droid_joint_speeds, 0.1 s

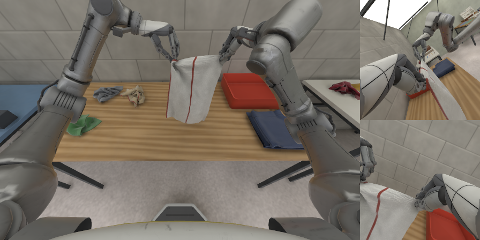R joints 54 43 -19 132 36 -98 64, 637 -171 429, 40 27 -87, 91 -3 41, 0, tips 18 47 134, 26 55 136, 9 54 136, -11 51 132. L joints 66 38 -20 100 100 -76 -16, 639 25 427, 4 -43 -90, -8 90 -43, 0, tips 17 -39 135, 25 -54 136, 9 -55 137, -12 -51 131. Torso joints 727. Base. Head 0 49. Camera 134 -3 623, 66 0 -75, 0 -100 0

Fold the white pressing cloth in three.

[0.00, 0.00, 0.01, 0.02, 0.01, -0.01, 0.01, 1.00, 0.000, 0.000, 0.000, 0.000, 0.000, 0.000, 0.000, 0.000, 0.000, 0.000, 0.000, 0.000, 0.00, 0.00, 0.00, 0.02, 0.00, 0.00, 0.02, 1.00, 0.000, 0.000, 0.000, 0.000, 0.000, 0.000, 0.000, 0.000, 0.000, 0.000, 0.000, 0.000, 0.000, -0.012, -0.244, 0.00, 0.00, 0.00]
